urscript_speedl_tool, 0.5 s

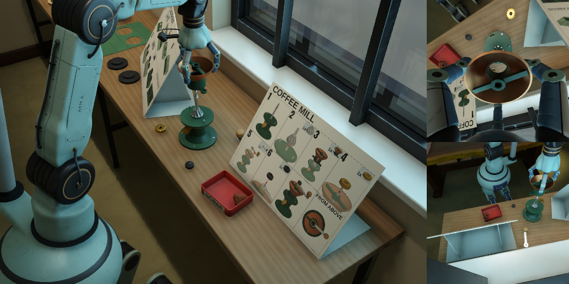R -57 714 1108, 0 100 0, 40 0 92, 89, tips 0 -57 147, 43 25 146, -44 26 146. Camera 988, 0 67 74, 100 1 0

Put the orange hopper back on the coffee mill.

speedl(in_tool([0.004, 0.000, 0.099, 0.00, 0.00, 0.02]), a=5)
rq_move(121)
set_thumb([0.000, 0.000, 0.000])
set_index([0.000, 0.000, 0.000])
set_middle([0.000, 0.000, 0.000])
